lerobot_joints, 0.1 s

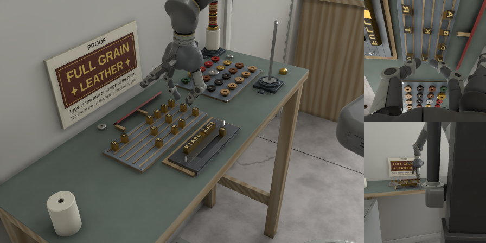R joints -21 34 11 96 -24 55 5, 573 288 66, 5 1 -100, 96 29 6, 20, tips 0 -23 176, 30 124 157, 0 21 178, -30 124 157. Torso joints 802. Base. Camera -170 885 631, 64 -51 -57, -64 -77 -3
{"j1.pos": -21.1, "j2.pos": 34.0, "j3.pos": 11.4, "j4.pos": 96.4, "j5.pos": -24.5, "j6.pos": 55.3, "j7.pos": 5.2, "grip.pos": 13, "thumb_x.pos": 0.0, "thumb_y.pos": -22.9, "thumb_z.pos": 176.2, "index_x.pos": 30.3, "index_y.pos": 124.5, "index_z.pos": 156.9, "middle_x.pos": 0.0, "middle_y.pos": 20.6, "middle_z.pos": 178.3, "ring_x.pos": -30.3, "ring_y.pos": 124.4, "ring_z.pos": 156.7, "t1.pos": 802.3, "forward.pos": 0.0, "left.pos": 0.0, "turn_left.pos": 0.0}

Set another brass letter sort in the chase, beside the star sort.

{"j1.pos": -21.1, "j2.pos": 34.0, "j3.pos": 11.3, "j4.pos": 96.6, "j5.pos": -24.5, "j6.pos": 54.9, "j7.pos": 5.5, "grip.pos": 13, "thumb_x.pos": 0.0, "thumb_y.pos": -23.2, "thumb_z.pos": 175.7, "index_x.pos": 30.3, "index_y.pos": 124.1, "index_z.pos": 157.2, "middle_x.pos": 0.0, "middle_y.pos": 21.3, "middle_z.pos": 178.5, "ring_x.pos": -30.3, "ring_y.pos": 124.1, "ring_z.pos": 157.1, "t1.pos": 802.3, "forward.pos": 0.0, "left.pos": 0.0, "turn_left.pos": 0.0}
